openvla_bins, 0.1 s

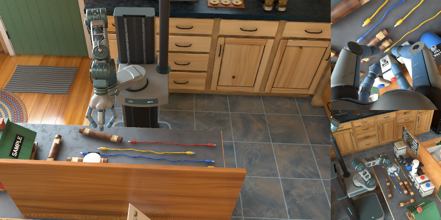R -295 68 1545, -6 90 42, 7 43 -90, 41, tips 0 -30 158, 30 0 157, 0 30 158, -31 0 158. Base. Camera 1401, 1 -68 -73

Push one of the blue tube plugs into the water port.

124 131 136 129 141 134 66 128 128 128 128 128 128 128 128 128 128 128 128 128 128 128
